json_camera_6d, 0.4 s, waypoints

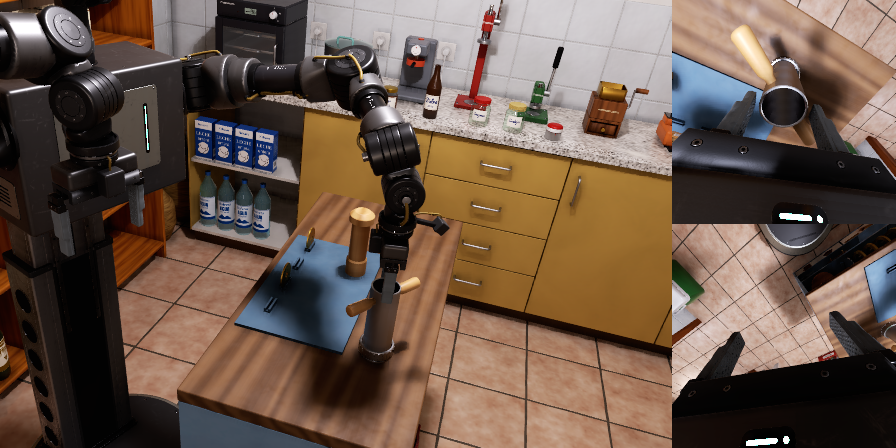R -353 11 895, -9 86 49, 59 -35 73, 110. L 99 118 1141, -9 87 49, -8 49 -87, 69. Camera 825, 9 -86 -49
{"right": {"position": [-0.353, 0.011, 0.895], "rotation": [-0.805, -0.357, 0.475, 0.587, -0.354, 0.728], "gripper": 0.110}, "left": {"position": [0.099, 0.118, 1.141], "rotation": [0.993, 0.117, -0.022, -0.076, 0.486, -0.871], "gripper": 0.069}}

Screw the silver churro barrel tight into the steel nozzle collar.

{"right": {"position": [-0.353, 0.010, 0.895], "rotation": [-0.795, -0.362, 0.487, 0.600, -0.348, 0.721], "gripper": 0.110}, "left": {"position": [0.099, 0.118, 1.141], "rotation": [0.634, -0.328, 0.700, 0.767, 0.377, -0.519], "gripper": 0.069}}
